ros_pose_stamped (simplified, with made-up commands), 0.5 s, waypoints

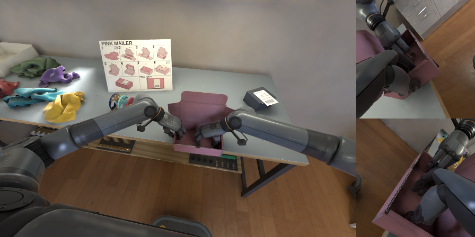R 485 -57 20, 1 4 -100, -4 100 4, 50, tips 15 14 124, 27 80 124, 6 80 124, -16 80 121. L 485 97 38, 5 -5 -100, -3 100 -5, 7, tips 17 -44 122, 25 -67 123, 6 -67 123, -14 -43 55. Base. Head 10 50. Camera 118 13 610, 64 11 -76, 17 -98 0
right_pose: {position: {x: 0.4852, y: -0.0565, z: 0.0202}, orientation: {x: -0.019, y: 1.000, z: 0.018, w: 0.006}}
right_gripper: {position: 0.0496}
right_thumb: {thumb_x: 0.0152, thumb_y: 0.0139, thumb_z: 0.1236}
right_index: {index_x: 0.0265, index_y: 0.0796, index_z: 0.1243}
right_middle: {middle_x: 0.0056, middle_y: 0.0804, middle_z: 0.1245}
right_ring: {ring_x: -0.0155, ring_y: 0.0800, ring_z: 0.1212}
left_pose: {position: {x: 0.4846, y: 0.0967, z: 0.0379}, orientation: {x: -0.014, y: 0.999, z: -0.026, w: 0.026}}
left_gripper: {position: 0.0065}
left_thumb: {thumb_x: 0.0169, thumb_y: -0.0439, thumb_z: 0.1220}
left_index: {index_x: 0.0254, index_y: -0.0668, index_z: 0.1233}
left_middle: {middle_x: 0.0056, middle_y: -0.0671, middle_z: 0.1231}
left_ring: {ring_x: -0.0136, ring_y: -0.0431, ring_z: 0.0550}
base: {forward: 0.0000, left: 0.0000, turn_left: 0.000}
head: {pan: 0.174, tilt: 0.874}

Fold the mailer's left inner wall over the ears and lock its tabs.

right_pose: {position: {x: 0.4875, y: -0.0534, z: 0.0439}, orientation: {x: -0.019, y: 0.999, z: 0.026, w: 0.000}}
right_gripper: {position: 0.0465}
right_thumb: {thumb_x: 0.0176, thumb_y: 0.0156, thumb_z: 0.1235}
right_index: {index_x: 0.0265, index_y: 0.0794, index_z: 0.1242}
right_middle: {middle_x: 0.0056, middle_y: 0.0809, middle_z: 0.1245}
left_pose: {position: {x: 0.4854, y: 0.0974, z: 0.0302}, orientation: {x: -0.014, y: 0.999, z: -0.023, w: 0.017}}
left_gripper: {position: 0.0002}
left_thumb: {thumb_x: 0.0200, thumb_y: -0.0646, thumb_z: 0.1125}
left_index: {index_x: 0.0244, index_y: -0.0592, index_z: 0.1218}
left_middle: {middle_x: 0.0056, middle_y: -0.0601, middle_z: 0.1211}
left_ring: {ring_x: -0.0135, ring_y: -0.0427, ring_z: 0.0566}
